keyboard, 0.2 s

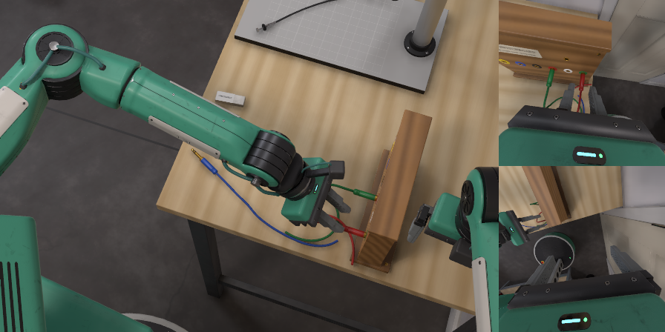R 280 961 283, 0 100 0, 91 0 -42, 110. L 151 1200 415, 62 75 -22, -35 1 -94, 28. Base. Camera 1333, -1 92 40, 100 1 0

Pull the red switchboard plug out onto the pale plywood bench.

L> d2 f2 s2 k1
